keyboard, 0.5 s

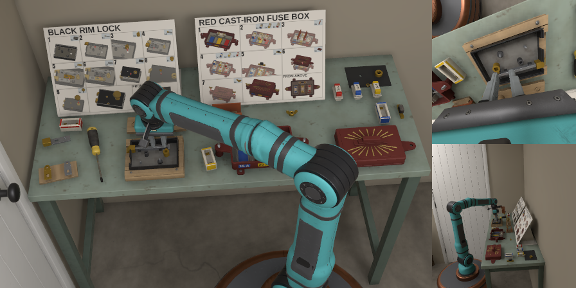R -232 1436 1146, 0 99 12, -100 -1 3, 23. Camera 1521, -3 78 62, 100 4 0

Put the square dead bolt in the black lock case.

> a109 w26 k7 e24 j2 z11
